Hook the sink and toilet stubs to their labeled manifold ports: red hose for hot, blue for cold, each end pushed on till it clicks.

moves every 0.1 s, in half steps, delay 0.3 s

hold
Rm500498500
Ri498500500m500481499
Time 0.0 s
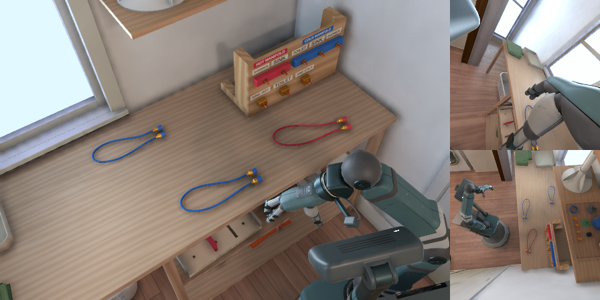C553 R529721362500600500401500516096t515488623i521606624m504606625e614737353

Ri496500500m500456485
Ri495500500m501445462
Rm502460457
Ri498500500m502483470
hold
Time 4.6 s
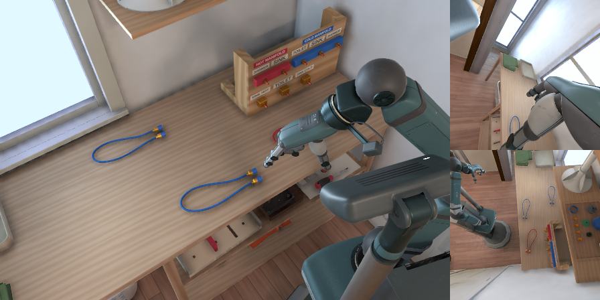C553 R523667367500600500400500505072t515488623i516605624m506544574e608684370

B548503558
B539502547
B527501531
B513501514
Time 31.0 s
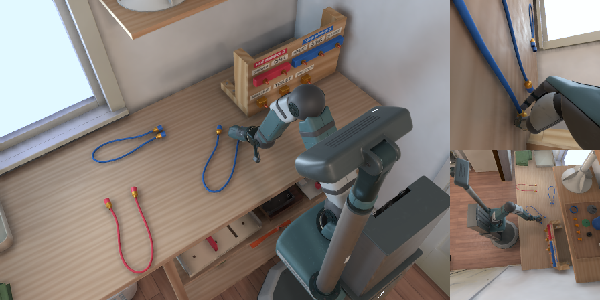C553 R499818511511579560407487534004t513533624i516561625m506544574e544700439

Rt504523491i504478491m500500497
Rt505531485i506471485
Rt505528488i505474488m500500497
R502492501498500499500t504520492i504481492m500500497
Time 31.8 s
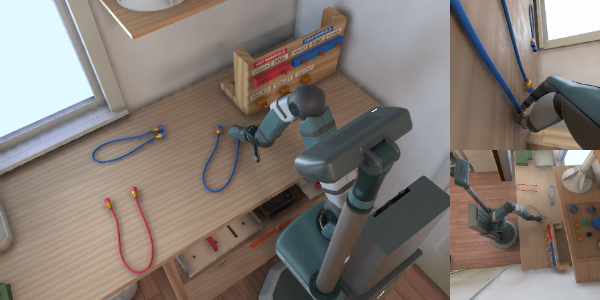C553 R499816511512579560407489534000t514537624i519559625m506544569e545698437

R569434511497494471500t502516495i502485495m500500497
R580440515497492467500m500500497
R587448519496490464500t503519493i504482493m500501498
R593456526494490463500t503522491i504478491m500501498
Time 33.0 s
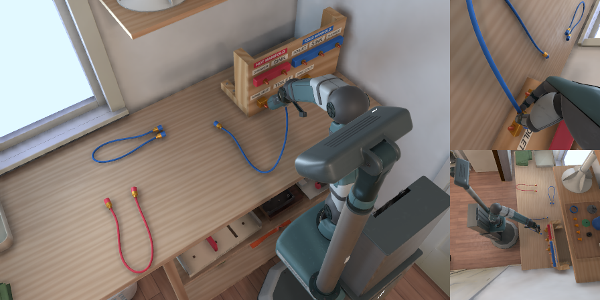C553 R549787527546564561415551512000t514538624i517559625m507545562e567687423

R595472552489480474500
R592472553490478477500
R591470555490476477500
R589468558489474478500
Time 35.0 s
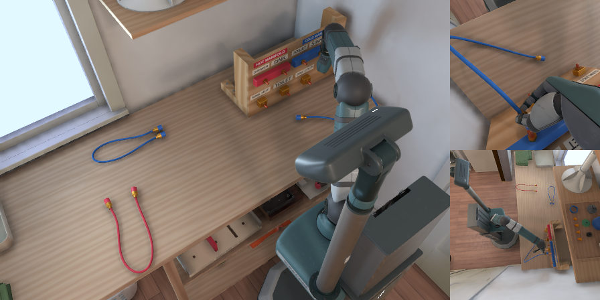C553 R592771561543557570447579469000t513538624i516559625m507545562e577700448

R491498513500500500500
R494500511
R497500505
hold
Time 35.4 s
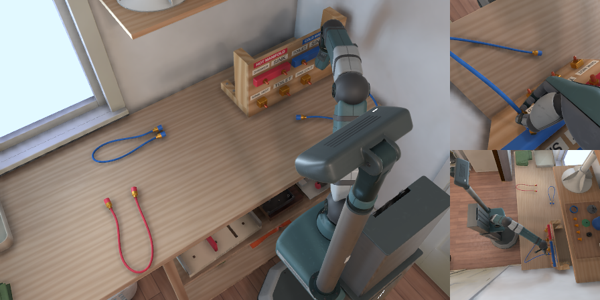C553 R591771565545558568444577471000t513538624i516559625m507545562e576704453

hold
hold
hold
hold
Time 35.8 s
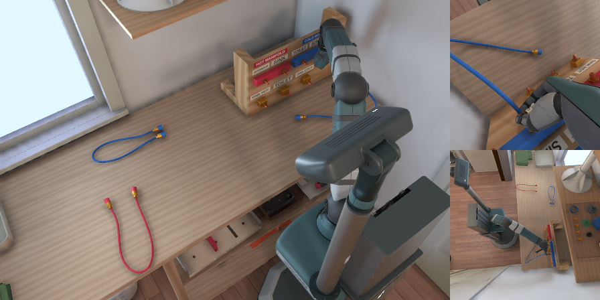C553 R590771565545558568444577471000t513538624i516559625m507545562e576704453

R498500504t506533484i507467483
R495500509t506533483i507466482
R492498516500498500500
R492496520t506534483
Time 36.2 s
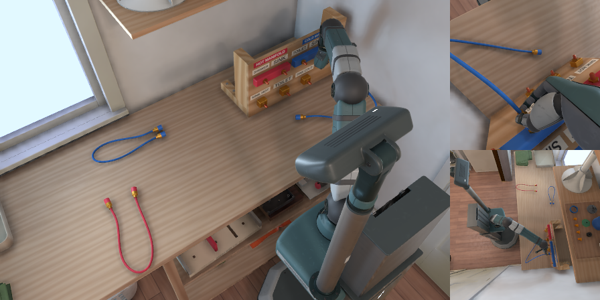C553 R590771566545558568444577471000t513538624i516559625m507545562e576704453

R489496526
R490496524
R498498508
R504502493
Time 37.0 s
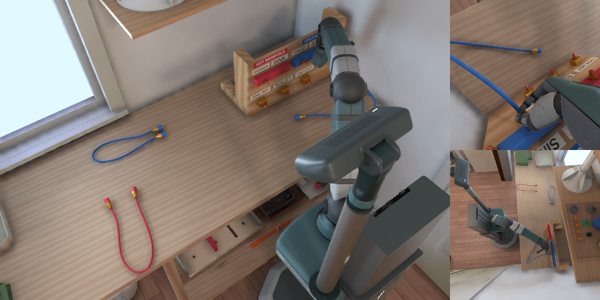C553 R589771568544558568444577471000t514539624i516559626m507545562e576706455

R498498499t504523490i505474488m500500502
Rt501502498i501494497m500499507
R498496495t501488501i500508500m500500507
R493490483501506503500t501486501i500510500m500499509
R487484468502514505500t501487501i499510500
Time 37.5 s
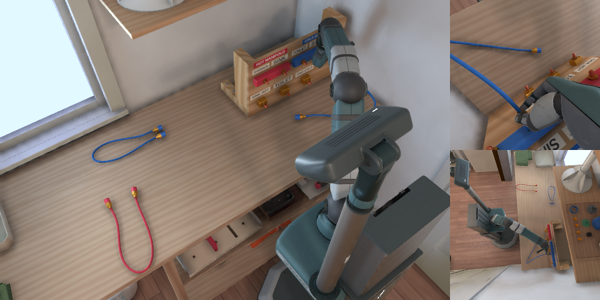C553 R589771567544558568444577471000t514537624i516560625m507544565e576706455

R483488464502530513500t500494500i499504500
R484496467503544520500t500499500
R487504473504550522500i500499500
R491508479506552523500
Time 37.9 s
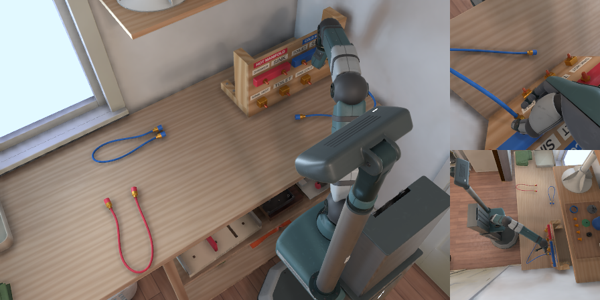C553 R588769563547559565439576476017t515524625i515570625m507543573e575703451

R491512482506552523500
R490516484506552523500
R490522484505552525500
R491524482505552525500
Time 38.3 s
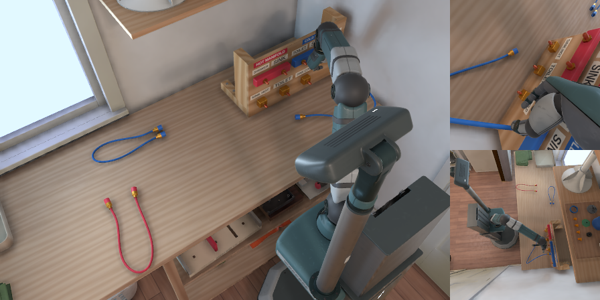C553 R586770557558566548424564505017t515524625i515569625m507543574e574699447

R490530481505550525500
R486534479505550525500
R483542477504550527500
R481548476502550526500
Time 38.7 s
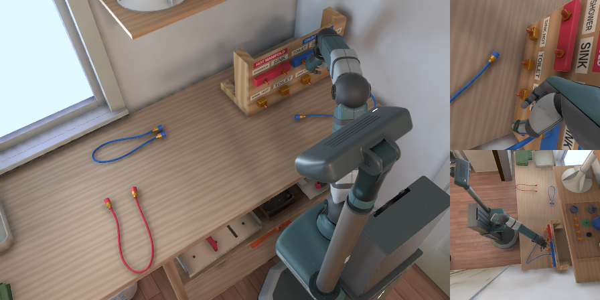C553 R584775552560575527422549538017t515524625i515569625m507543574e574698445

R482550475502550526500
R483550477504550527500
R484544478504552527500
R485540481504550527500
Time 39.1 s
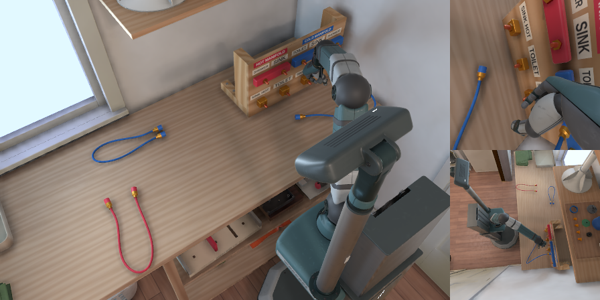C553 R580785546550586507434533567017t515524625i515569625m507543574e574697443

R488534485504550527500
R490530485503550529500
R493526487503550529500
R495522488504550527500
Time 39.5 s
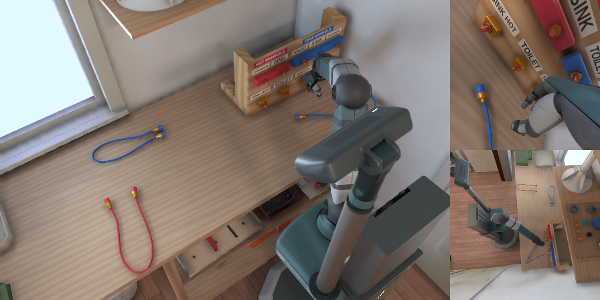C553 R576795541532595494459520589017t515524625i515569625m507543574e574696443

R497520489504550527500
R497522489503550529500
R493528487505550530500
R491536486504546527500
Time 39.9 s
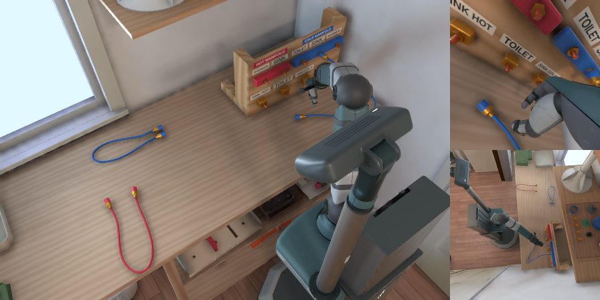C553 R574801538508599489492512599017t515524625i515569625m507543574e575696443

R489540487502534522500
R488540489501522514500
R492526494
hold
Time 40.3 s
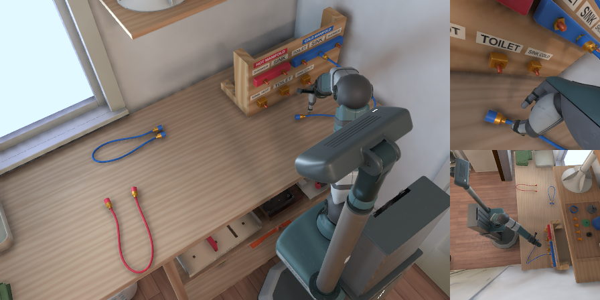C553 R571809535482598493526511596017t515524625i515569625m507543574e575697444

R500500500500500500500
hold
R499502502502500501500
R494510499504500500500
R488520496507498499500
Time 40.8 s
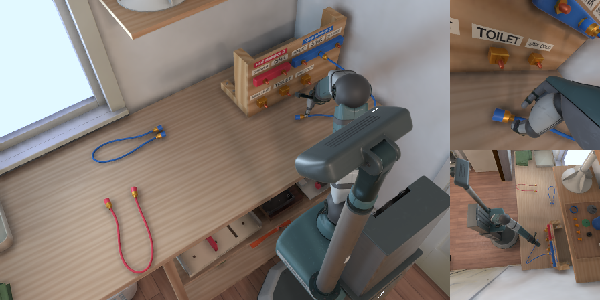C553 R570812535479598495530512595017t515524625i515569625m507543574e575697445

R489526494
R491528495502498501500
R494518499
hold
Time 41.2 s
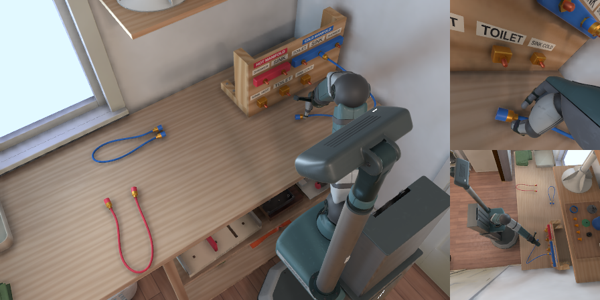C553 R568816534479598498529508595017t515524625i515569625m507543574e574698446

hold
Rt500506500i500495500
hold
Rt500506500i500495500
Rt500505500i500495500
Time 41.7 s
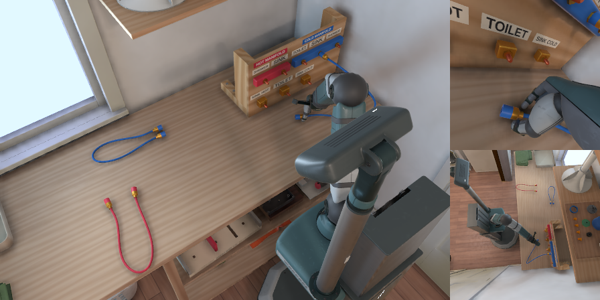C553 R567818534478598498529508595017t515524625i515569625m507543574e574699447

Rt500505500i501495500
Rt500505500i501495500
Rt500505500i501495500
Rt500501499i500499499
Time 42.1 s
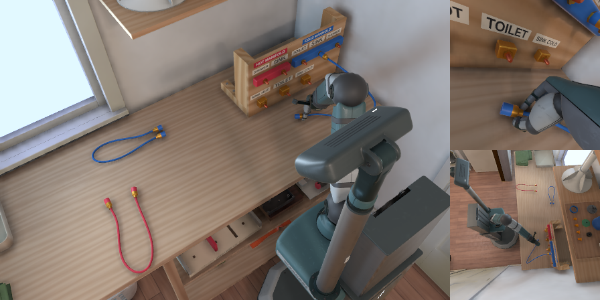C553 R567818534478598498529508595007t515531625i515563625m507543574e574699447

Rt500509497i501491497m500500499
Rt501517493i502484493m500500497
R501498498t502523491i504478491
R501486498504506505500m500500497
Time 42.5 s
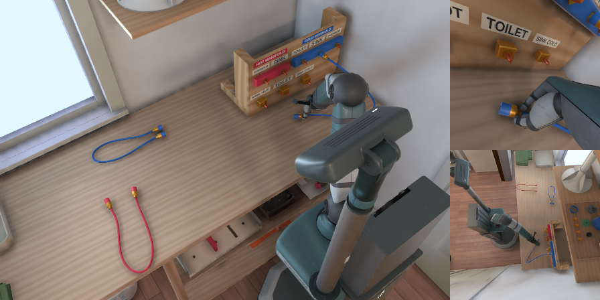C553 R567818534478598498529508595002t515535625i516560625m507543574e574699447

R503474499509514509500t502515495i503486495m500500497
R504476500513518514500t501510497i501491497m500500497
R504488500517522516500i501491497m500500497
R504496500518524518500m500500497
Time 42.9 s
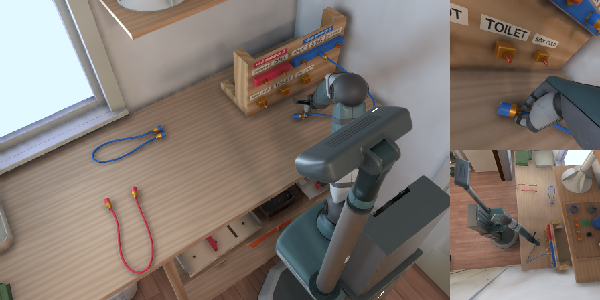C553 R567817534477597500531507595000t515537624i516557624m507544571e574699446

R505502498518524521500m500500497
R505504498518524521500
R505506498518524521500i502490497m500500497
R507506499518522521500
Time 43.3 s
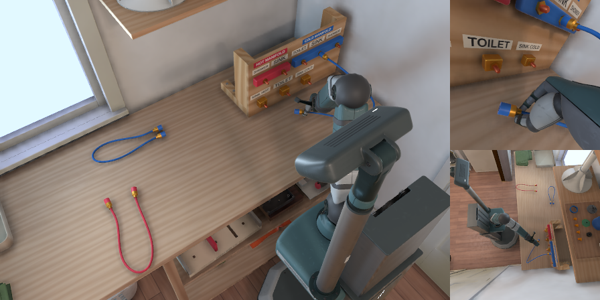C553 R568813535467593515545501589000t515536624i516557625m507544567e574697444

R510506498518522521500
R512506499520520522500t501512496m500501499
R514506499520520522500
R516504499520520522500
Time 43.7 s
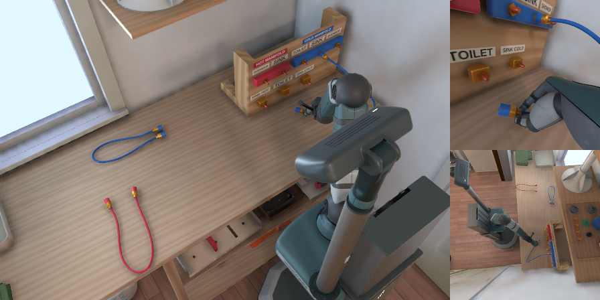C553 R569814535456582536562498579000t515536624i517557625m507544563e575698446

R521504500522520523500t502512496
R525504500521520525500
R530502502515520524500
R537492511502518522500
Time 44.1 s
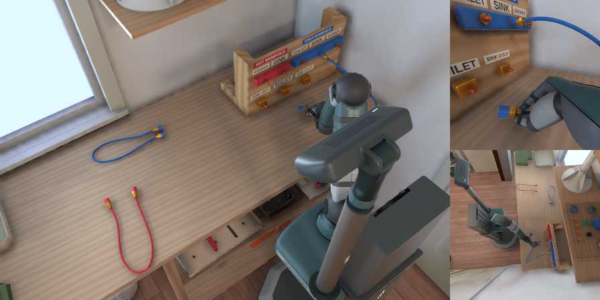C553 R571814536451570553572498570000t514536624i517557625m507545563e576701449

R540482519488518519500
R536478521475514514500t503515495i502487495
R531476523467508507500t502514496i501489496
R526476523463504506500t503516495i502486495
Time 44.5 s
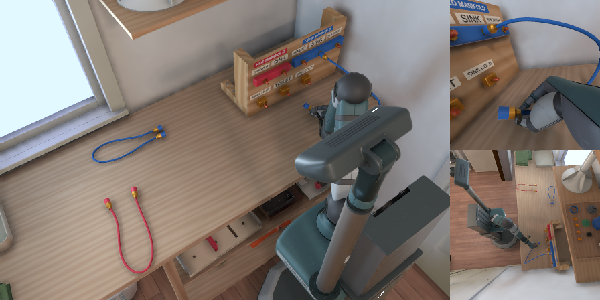C553 R578814537449555566581505558000t514536624i517557625m507545563e579704453

R522476523464504504500t503519493i502484493
R520476526464502504500t503521492i503481492
R515478531464500504500t504524490i504479490
R508480540466498505500t504522492i504481492
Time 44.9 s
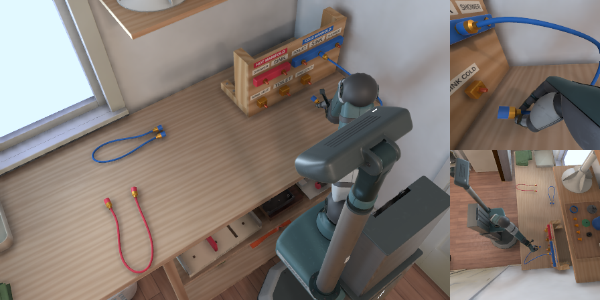C553 R584809542449565556584523549000t514536624i516557625m507545563e580699446

R500482547471498503500t503519493i503483493
R491488543481496501500t502515495i499486495
R488494532490496502500t505516494i497486494
R491498518t507518493i502483492
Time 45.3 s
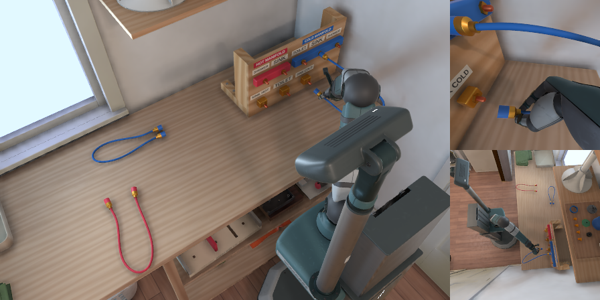C553 R587805548447576538583537541000t514537624i519556625m507545563e581699447

Rt507511497i501489496
Rt505509497i498491497
hold
Rt507510497
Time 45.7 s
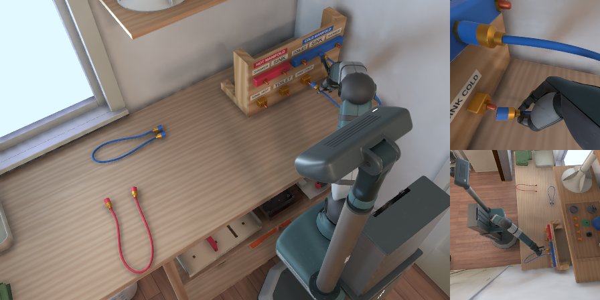C553 R585803555446579529582542539000t511540623i521554625m507545563e581703452

Rt507511497
hold
hold
hold
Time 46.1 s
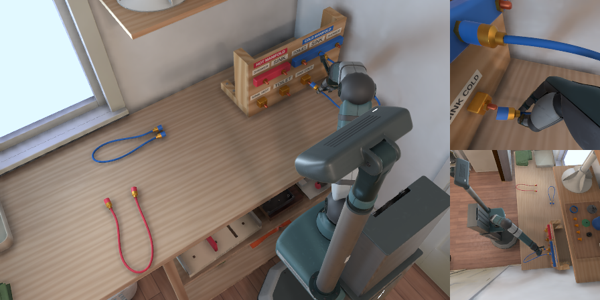C553 R585803555446579530582542539000t509539623i516554625m507545563e581703452

hold
R501506503491504504500
R503512504481508506500
R505516507478510507500
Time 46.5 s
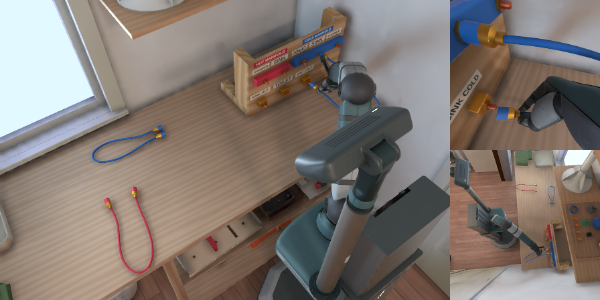C553 R585803555446579530582542539000t509539623i516554625m507545563e581703452

R503514506481510506500
R498508508486506504500
R494502511
R494500511
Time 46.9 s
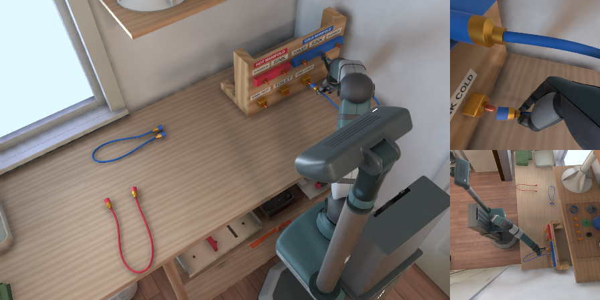C553 R586806556444580523582550528000t509539623i516554625m507545563e582708457

R494498508
R494492503
R493488501
R491488500500500500500
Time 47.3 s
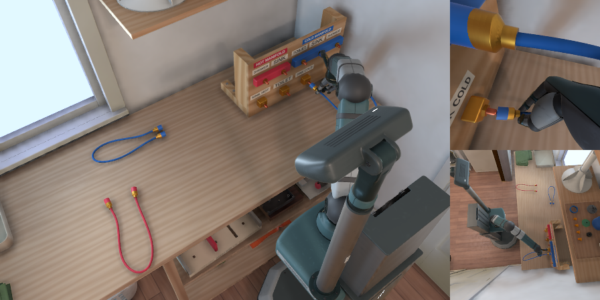C553 R585807558443580520582552524000t509539623i516554625m507545563e581710459

R491488500i502490496
R495492502t507513496i502487495
Rt508516495i503484494
Rt508518493i503482492
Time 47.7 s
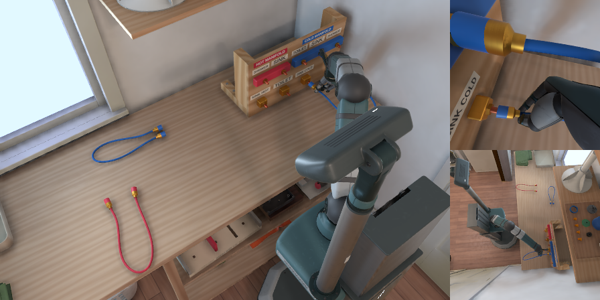C553 R583805558443580520582552524000t509540623i516555625m507545563e581709458

Rt508520492i504479490
Rt509523491i505477489
Rt509523490i505476488
R495498502t509528487i506471485
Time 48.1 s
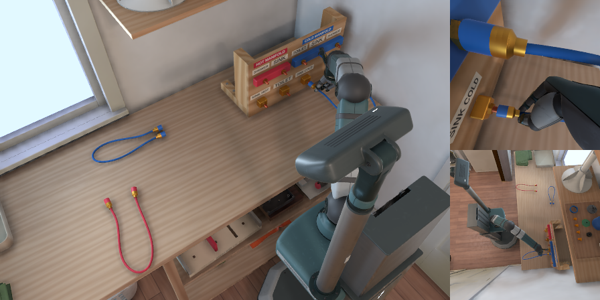C553 R583804558443580520582552524000t509540623i516555625m507545563e581709458

R489498508500498500500t510531484i507468482
R484496514i507468481
R478496516500496500500t510532483i507467481
R473494517503494499500
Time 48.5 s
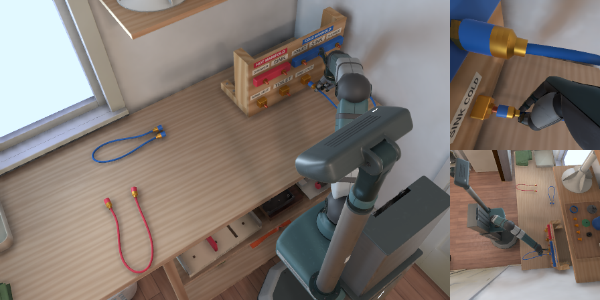C553 R583804558443579520582553524000t509542623i516555625m507545563e580710459

R467498519
R467496519503496499500
R486498506503498499500t511528485
R509498491503502499500t513523488i508462479
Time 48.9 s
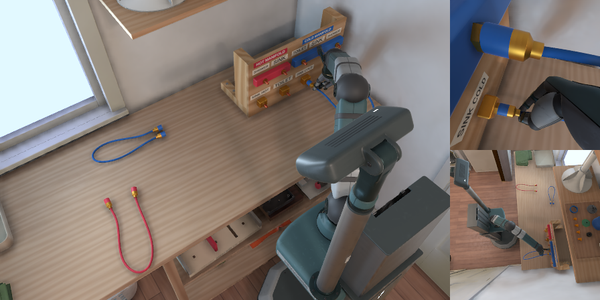C553 R581804560442580518581553525000t509543622i516557625m507545563e580712460

R512498490
R508498493500502500500
hold
R503498495
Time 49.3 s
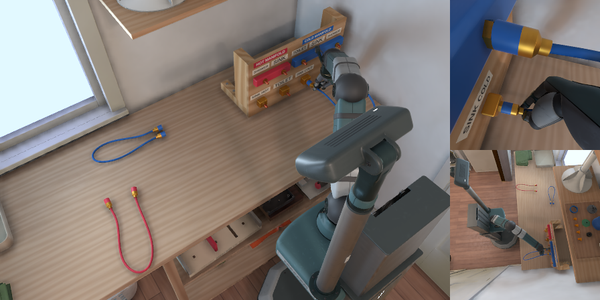C553 R580804561443580519581552526000t507549620i516559626m507545563e580711459

Rt511522488i506463480
R502496496t510512494i504474487m499500502
R501496498t507493502i500493496m499499507
R503494499t506482504i499505499m500497508
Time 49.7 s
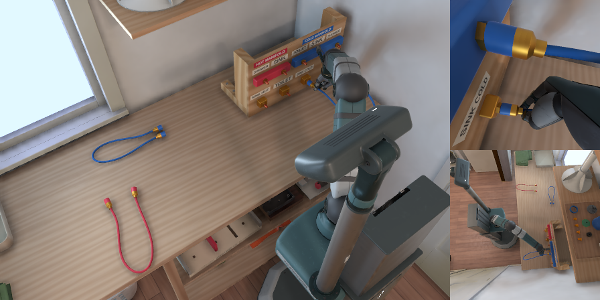C553 R581804561443579520581553525000t507549620i517559626m507545563e580711459

R503492499t506481504i498506499m500499508
R502488496503500499500t508484503i499506500
R505488487t504493501m500500502
R504480471505500498500t501499500i500501500m500501502
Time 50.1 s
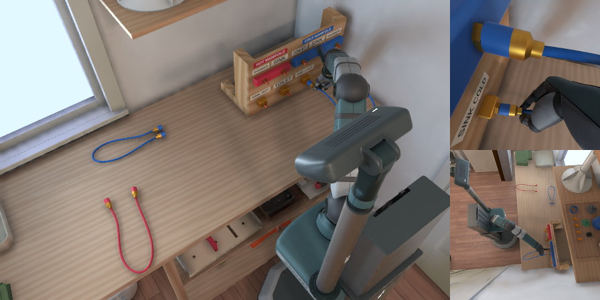C553 R581804560443580519581553525000t510540622i516560625m506543569e580711459

R496476455510498498500t499502500i500499500
R480476431514492496500
R462480412516488495500
R452486402518486496500
